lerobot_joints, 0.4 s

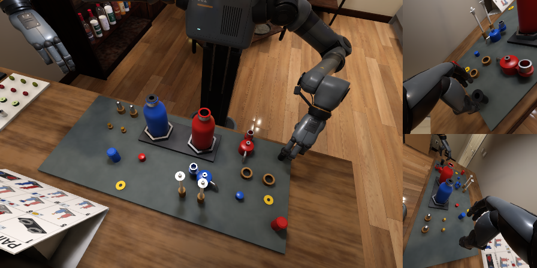R joints 32 81 -1 97 111 -90 -35, 532 -382 307, 0 0 -100, 51 86 0, 54, tips 17 11 124, 27 82 125, 6 82 125, -13 41 66. L joints -16 62 10 130 57 -65 13, 475 368 103, 0 0 -100, -97 25 0, 50, tips 16 -14 124, 27 -80 125, 6 -80 125, -13 -40 67. Torso joints 720. Base. Camera 910 147 704, -54 -13 -83, -28 96 4
{"right_j1.pos": 31.9, "right_j2.pos": 81.4, "right_j3.pos": -1.3, "right_j4.pos": 97.3, "right_j5.pos": 111.4, "right_j6.pos": -89.8, "right_j7.pos": -34.6, "right_grip.pos": 57, "right_thumb_x.pos": 16.7, "right_thumb_y.pos": 11.2, "right_thumb_z.pos": 123.7, "right_index_x.pos": 26.8, "right_index_y.pos": 82.1, "right_index_z.pos": 124.6, "right_middle_x.pos": 5.6, "right_middle_y.pos": 81.8, "right_middle_z.pos": 124.6, "right_ring_x.pos": -13.2, "right_ring_y.pos": 40.7, "right_ring_z.pos": 66.3, "left_j1.pos": -15.7, "left_j2.pos": 61.6, "left_j3.pos": 9.9, "left_j4.pos": 129.7, "left_j5.pos": 57.0, "left_j6.pos": -65.3, "left_j7.pos": 12.9, "left_grip.pos": 52, "left_thumb_x.pos": 16.3, "left_thumb_y.pos": -13.9, "left_thumb_z.pos": 123.9, "left_index_x.pos": 26.6, "left_index_y.pos": -80.1, "left_index_z.pos": 124.5, "left_middle_x.pos": 5.6, "left_middle_y.pos": -80.1, "left_middle_z.pos": 124.7, "left_ring_x.pos": -13.1, "left_ring_y.pos": -40.3, "left_ring_z.pos": 66.6, "t1.pos": 720.2, "forward.pos": 0.0, "left.pos": 0.0, "turn_left.pos": 0.0}

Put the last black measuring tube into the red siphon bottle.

{"right_j1.pos": 31.9, "right_j2.pos": 81.4, "right_j3.pos": -1.3, "right_j4.pos": 97.3, "right_j5.pos": 111.4, "right_j6.pos": -89.8, "right_j7.pos": -34.6, "right_grip.pos": 57, "right_thumb_x.pos": 16.8, "right_thumb_y.pos": 10.9, "right_thumb_z.pos": 123.6, "right_index_x.pos": 26.8, "right_index_y.pos": 82.8, "right_index_z.pos": 124.6, "right_middle_x.pos": 5.6, "right_middle_y.pos": 81.8, "right_middle_z.pos": 124.6, "right_ring_x.pos": -13.3, "right_ring_y.pos": 40.6, "right_ring_z.pos": 66.4, "left_j1.pos": -16.4, "left_j2.pos": 60.1, "left_j3.pos": 6.7, "left_j4.pos": 128.5, "left_j5.pos": 53.9, "left_j6.pos": -62.7, "left_j7.pos": 12.4, "left_grip.pos": 51, "left_thumb_x.pos": 16.3, "left_thumb_y.pos": -13.2, "left_thumb_z.pos": 123.9, "left_index_x.pos": 26.3, "left_index_y.pos": -79.6, "left_index_z.pos": 124.5, "left_middle_x.pos": 5.6, "left_middle_y.pos": -80.2, "left_middle_z.pos": 124.7, "left_ring_x.pos": -13.3, "left_ring_y.pos": -40.2, "left_ring_z.pos": 65.8, "t1.pos": 720.3, "forward.pos": 0.1, "left.pos": 0.0, "turn_left.pos": 0.0}
